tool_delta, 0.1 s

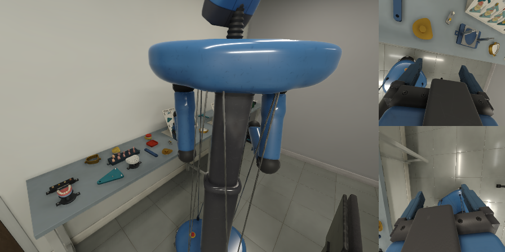R 438 606 993, 6 91 42, 82 19 -53, 94. L -76 560 1079, -4 89 45, 63 -33 71, 94. Base. Camera 1622, 1 41 91, 100 -1 0

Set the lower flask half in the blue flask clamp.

R500500500 L463502509498496517500
